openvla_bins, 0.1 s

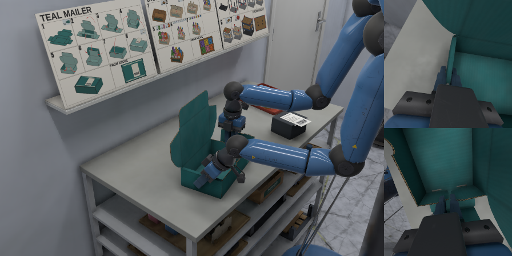R 153 62 1486, 0 88 48, -87 -24 42, 14. L 28 191 1321, -52 59 61, 49 -38 79, 13. Base. Camera 840, 0 -88 -48

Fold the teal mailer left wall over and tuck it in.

128 128 128 128 128 128 37 128 132 130 126 128 128 32 128 128 128
